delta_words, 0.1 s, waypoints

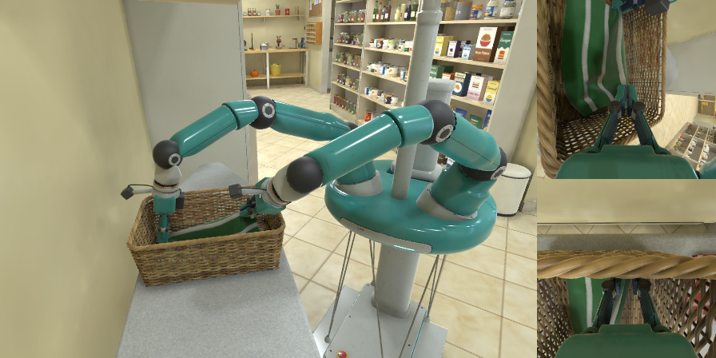R -299 506 717, -20 98 -5, -21 0 98, 16. L -66 414 682, -56 65 52, -7 -67 74, 2. Camera 1426, -1 43 90, 100 3 0

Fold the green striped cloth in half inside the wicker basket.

R right 2 up 17 away 1 tipaway 0 open 10 L right 0 tipnear 1 open 1
